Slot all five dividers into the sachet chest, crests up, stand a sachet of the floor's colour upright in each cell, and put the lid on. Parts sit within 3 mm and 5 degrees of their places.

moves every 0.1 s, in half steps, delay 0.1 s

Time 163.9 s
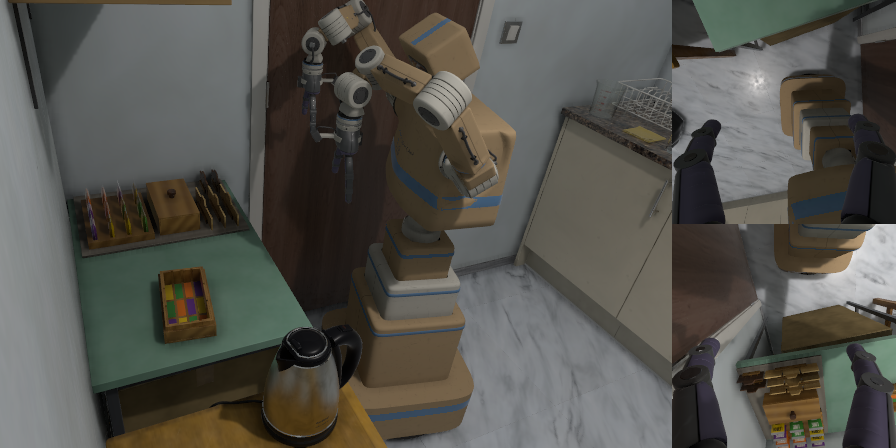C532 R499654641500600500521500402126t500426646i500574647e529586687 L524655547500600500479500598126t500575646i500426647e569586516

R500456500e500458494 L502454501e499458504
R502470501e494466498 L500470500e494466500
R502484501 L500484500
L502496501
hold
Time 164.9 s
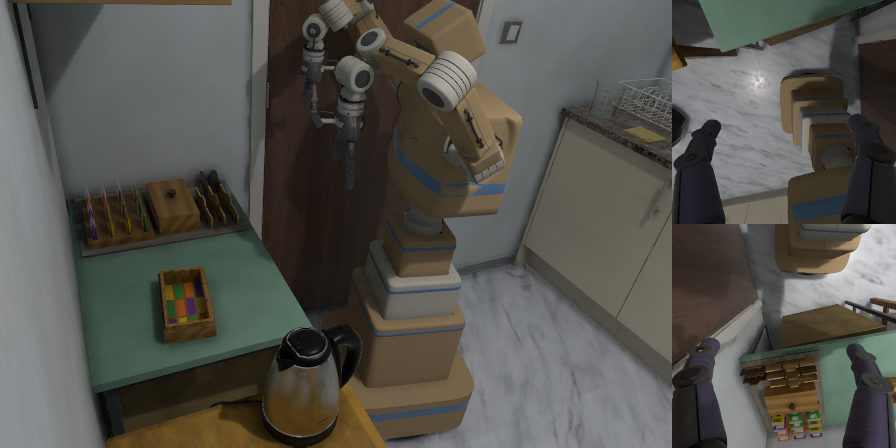C532 R499648640500600500522500402126t500426646i500574647e528579686 L524648546500600500479500598126t500575646i500426647e569579515

B515512528
B520516539
B525521549
B530526558
B534529565
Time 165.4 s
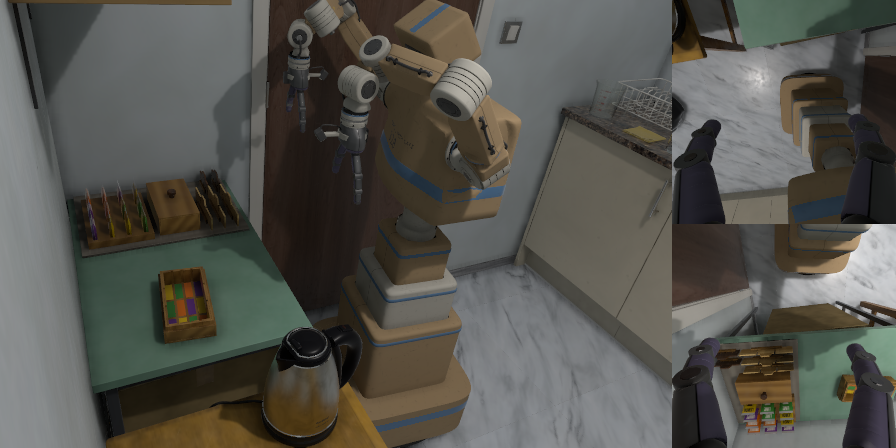C532 R487648612500600500536500407126t500426646i500574647e509579661 L526649523500600500464500593126t500575646i500426647e576579499

B536532572
B539534577
B541536580
B540535579
B540535579
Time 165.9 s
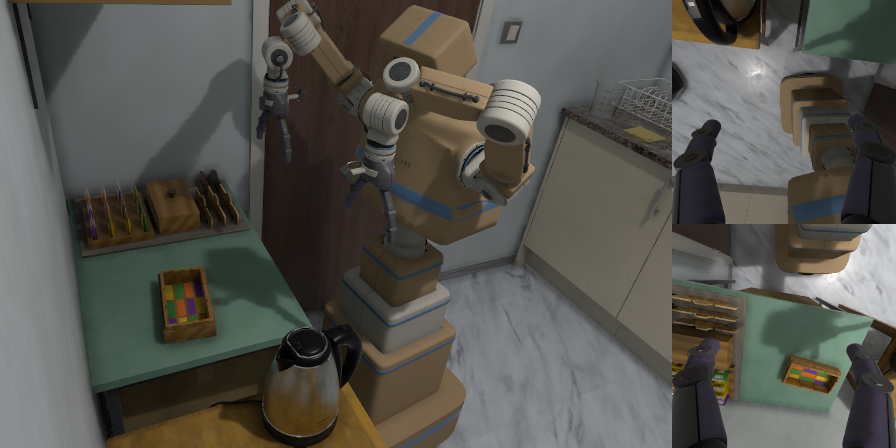C532 R478648558500600500561500421126t500426646i500574647e485579612 L541649483500600500439500579126t500575646i500426647e595579475

B538534575
R503498503 B536532570
B532528564
B528523555
B523519545
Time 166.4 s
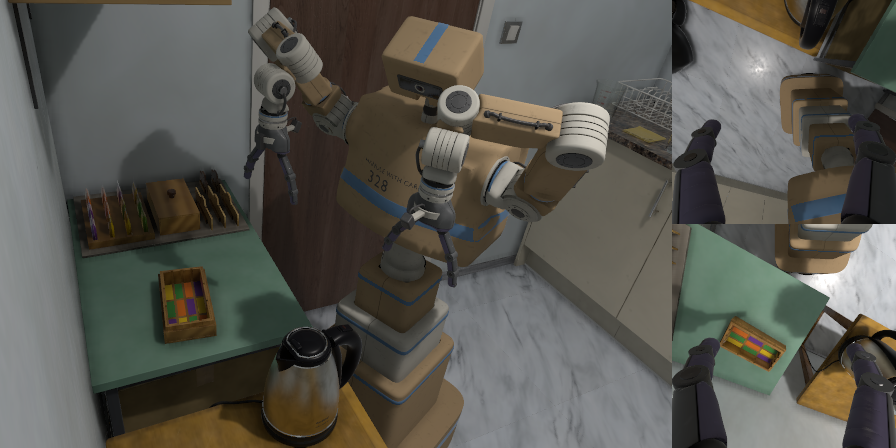C532 R484648509500600501579500438126t500426646i500574647e477579564 L563649453500600500421500562126t500575646i500426647e617579458

B518515534
B513511524
B506505512
hold
hold
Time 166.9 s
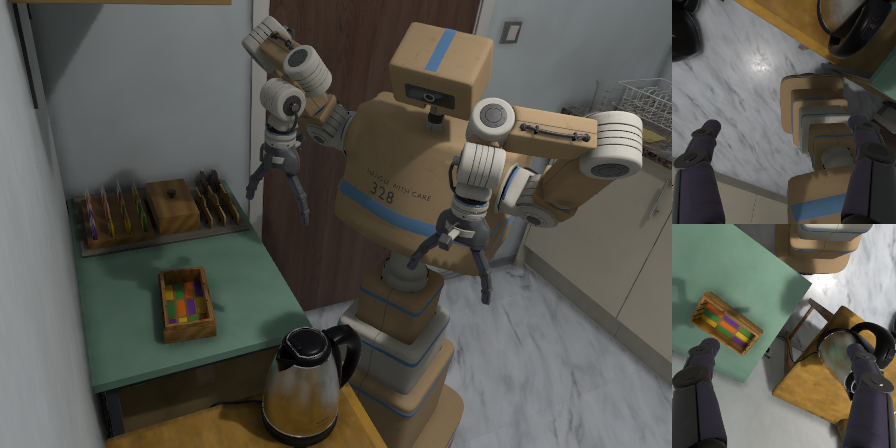C532 R488648495500600500583500444126t500426646i500574647e476579549 L571649445500600500417500556126t500575646i500426647e624579454

hold
hold
hold
hold
hold
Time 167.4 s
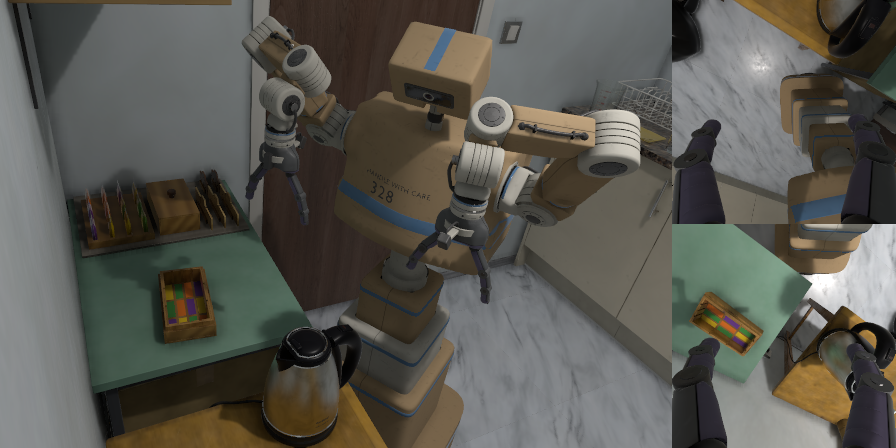C532 R487648496500600500583500444126t500426646i500574647e476579549 L570649445500600500417500556126t500575646i500426647e624579454

hold
R503500501499498498500
R503502496498496496500 L501498502
R505506493497492495500
R509510488495486491500
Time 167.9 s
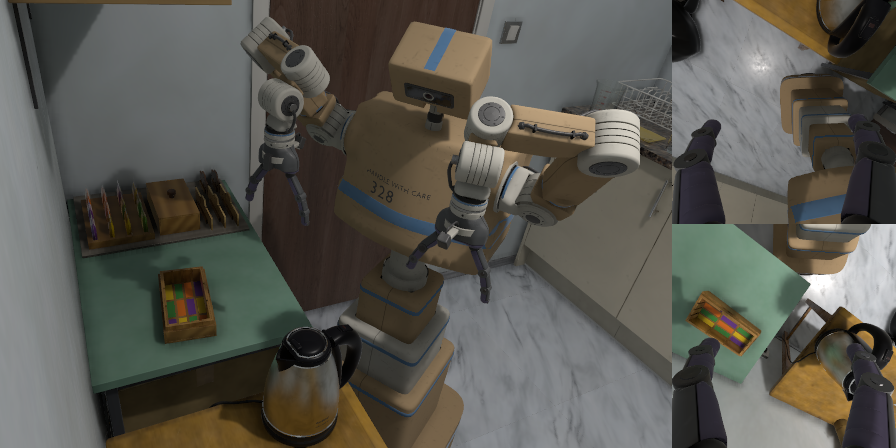C532 R488649495502600499585498447126t500426646i500574647e475580549 L570649445500600500417500556126t500575646i500426647e624579454

R512512484492482489500
R513516479490480485500
R515518473486476483500
R518518470482474480500e459540495
R518518467479472478500e453548498
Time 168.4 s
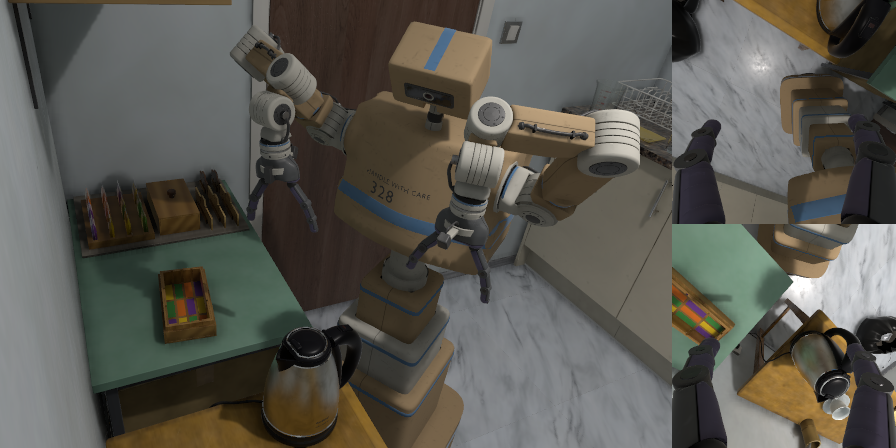C532 R492654487517598491592481467126t500426646i500574647e468586548 L570649445500600500417500556126t500575646i500426647e624579454

R518516463473472476500e453552501
R518512458468472474500e453556505
R516508455462472473500e450562509
R511502453458474473500e450568514
R504496452454478475500e452572520
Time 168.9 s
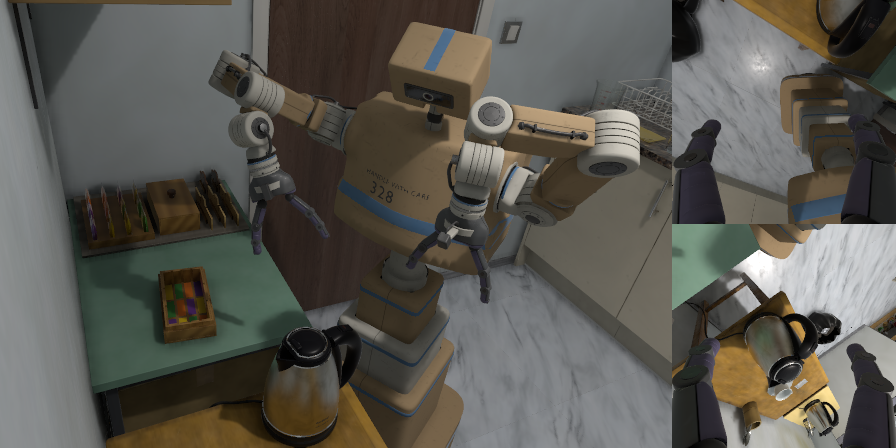C532 R497657475544585472589455501126t500426646i500574647e455601550 L570649445500600500417500556126t500575646i500426647e624579454

R493492449448484476500e452578529
R477484449443492479500e452584538
R459478454438498484500e458588544
R447470458437504485500e465586549
R457460467439502481500e477584542
